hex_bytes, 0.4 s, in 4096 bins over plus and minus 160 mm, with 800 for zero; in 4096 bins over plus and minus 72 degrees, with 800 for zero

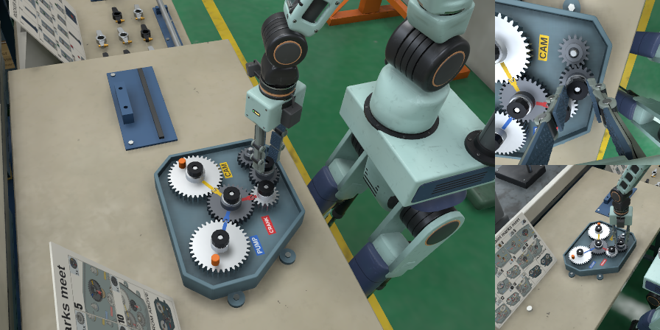R 90 727 653, 0 100 0, 71 -1 70, 31. Base. Camera 828, 5 75 65, 100 -7 0

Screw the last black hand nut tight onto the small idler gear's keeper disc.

800800800800800800AAA800800800
